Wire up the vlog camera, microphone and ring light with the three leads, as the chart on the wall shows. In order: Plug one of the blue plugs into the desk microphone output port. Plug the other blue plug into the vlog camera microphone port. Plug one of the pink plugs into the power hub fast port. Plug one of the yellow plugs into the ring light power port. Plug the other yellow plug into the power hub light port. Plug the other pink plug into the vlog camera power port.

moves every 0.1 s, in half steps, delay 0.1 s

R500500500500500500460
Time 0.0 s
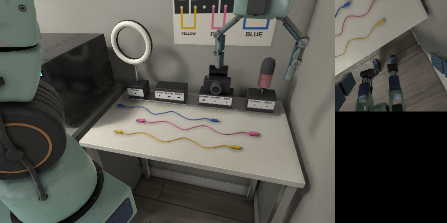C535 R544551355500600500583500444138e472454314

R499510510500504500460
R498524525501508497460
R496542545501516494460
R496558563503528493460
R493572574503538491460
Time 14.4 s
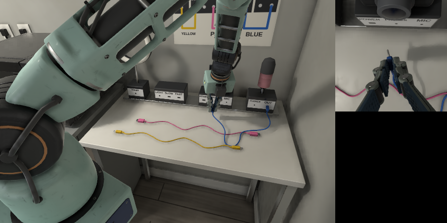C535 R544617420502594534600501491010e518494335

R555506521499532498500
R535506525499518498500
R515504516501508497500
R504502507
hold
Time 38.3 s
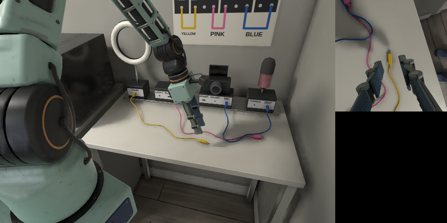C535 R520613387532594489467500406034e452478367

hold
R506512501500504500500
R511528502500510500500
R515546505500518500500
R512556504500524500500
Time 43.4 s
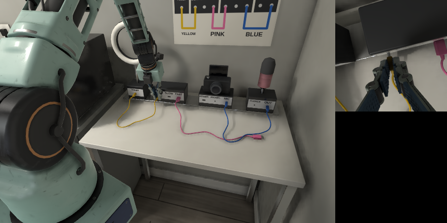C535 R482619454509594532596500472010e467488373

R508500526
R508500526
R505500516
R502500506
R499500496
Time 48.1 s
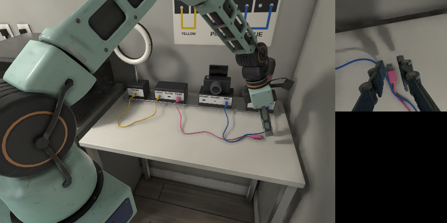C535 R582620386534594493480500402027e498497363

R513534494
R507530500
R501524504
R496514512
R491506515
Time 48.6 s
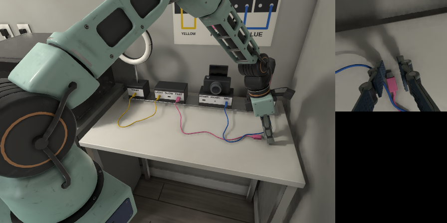C535 R584628386533594493480500402027e501502364

R481502515
R471500510
R467500508
R468502506
R476502506
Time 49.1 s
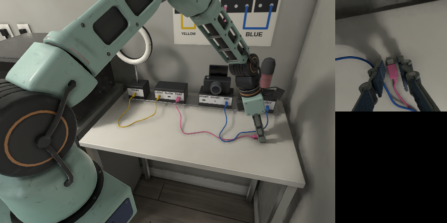C535 R576628389534594493481500402027e496501367

R483502504
R491504501
R497506499
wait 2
R500502500500500500490
R500502500500500500490
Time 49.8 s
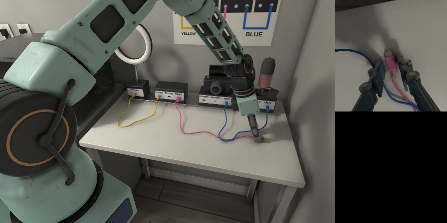C535 R574629390534594493480500402027e495501368

R500502500500500500490
R500502500500500500479
hold
hold
hold
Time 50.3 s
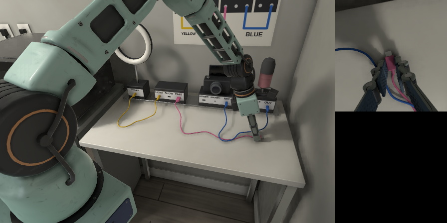C535 R574629390534594493480500402016e495501368

hold
R491492482500498500500
R478486462500494500500
R458482444500482500500
R437484436498470501500
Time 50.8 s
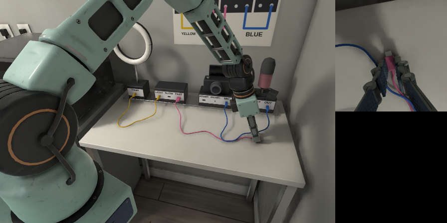C535 R572627386534594494482500402016e494497367

R415484458499458503500
R402480490499448503500
R408478532498442501500
R421480566498440501500
R436482585498438501500
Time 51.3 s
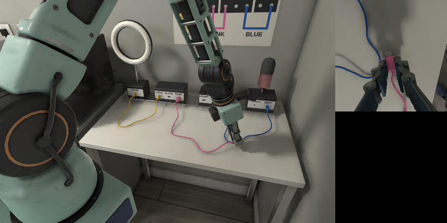C535 R549622380534594509524500403016e488480356

R449484591501436502500
R457486598501436502500
R463488601501438502500
R468490607501440502500
R473492609503444501500
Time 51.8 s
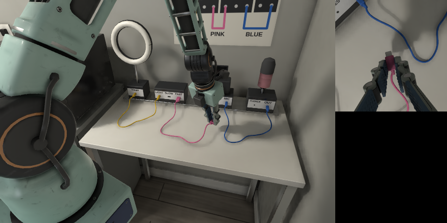C535 R535618408522594526578499438016e493479351

R480498601503454501500
R485504591503464501500
R494508571503476501500
R503512548503486501500e529536507
R503508527e518522502
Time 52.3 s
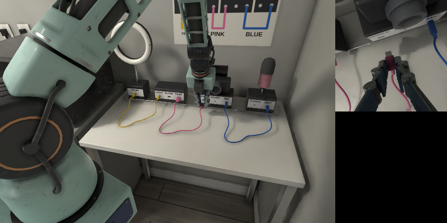C535 R531618430512594532595499467016e502488353

hold
hold
hold
R502500506500498500500
R503500512500496500500
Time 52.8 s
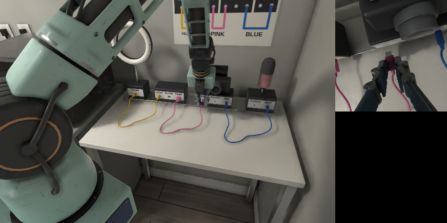C535 R531619434511594533595500470016e504491353

R506500513
R505500511
R503502512
R502500513
R503500515
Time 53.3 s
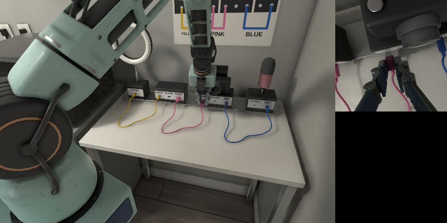C535 R532619437510594533596500472016e505493354

R505500518
R507500522
R508500526
R506500524504500499500
R504500514
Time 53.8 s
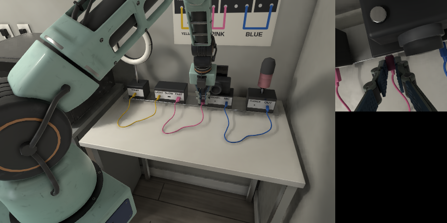C535 R533619439509594532596500472016e506496355

R501500504
R499500496
R498500494
hold
hold
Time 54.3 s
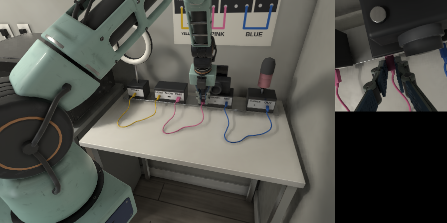C535 R533619439510594534596500471016e505494355

R497500495500500500518
hold
hold
R502498499
hold
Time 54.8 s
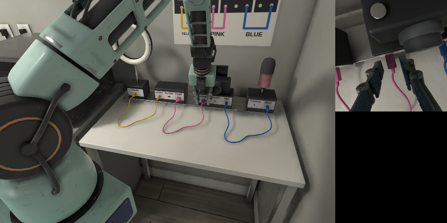C535 R533619438510594534596500471034e505494354

hold
hold
hold
R495484489
R492464477
R489444462
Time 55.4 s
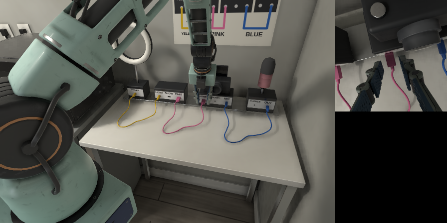C535 R532617437510594534596500471034e505493353

R485434448
R483424437
R481424434498498501500
R480432437
R483442442
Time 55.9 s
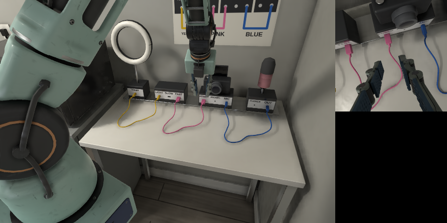C535 R528598421510593534596500472034e499475339

R485456452
R490470466
R495486484
R497496495
hold
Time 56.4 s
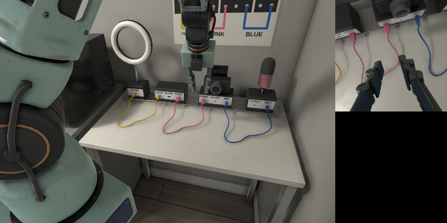C535 R524589412510594534596500472034e493466327

hold
hold
hold
hold
hold
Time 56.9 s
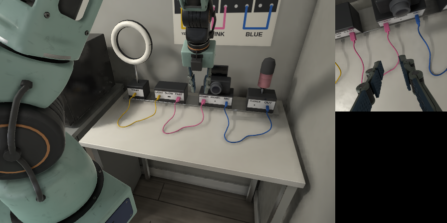C535 R524589412510594534596500472034e494466327

hold
hold
hold
hold
hold
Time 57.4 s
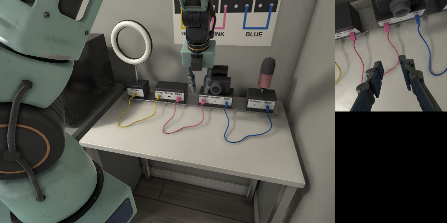C535 R524589412510594534596500472034e494466327

done
